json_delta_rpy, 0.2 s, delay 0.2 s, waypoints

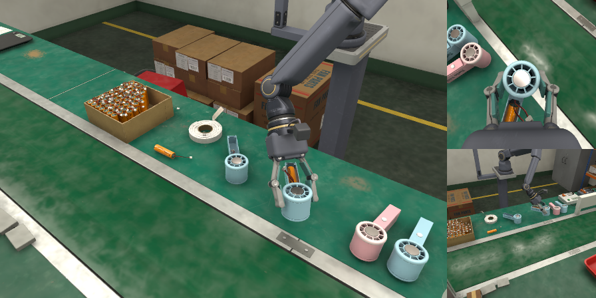R 596 148 104, 46 54 -70, 79 -61 4, 57. Camera 1066 347 622, -61 -49 -62, -62 79 -2

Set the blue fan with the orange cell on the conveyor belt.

{"arm": {"position": {"x": 43.2, "y": -55.2, "z": 10.0}, "rotation": {"roll": -0.3, "pitch": -0.1, "yaw": -17.4}, "grip": 0.46}}
